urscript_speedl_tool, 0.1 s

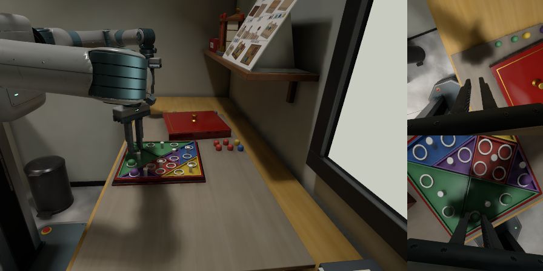R -241 399 775, 0 100 0, -55 0 -84, 31. L -269 277 1179, 0 100 0, 100 0 -6, 22. Base. Camera 1247, 2 40 92, 100 -4 0

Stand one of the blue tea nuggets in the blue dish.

speedl(in_tool([0.063, 0.065, -0.160, 0.00, 0.00, 0.00]), a=5) # right
rq_move(194) # right
speedl(in_tool([-0.097, 0.158, 0.004, -0.18, 0.07, 0.39]), a=5) # left
rq_move(183) # left
set_base([0.000, 0.000, 0.00])
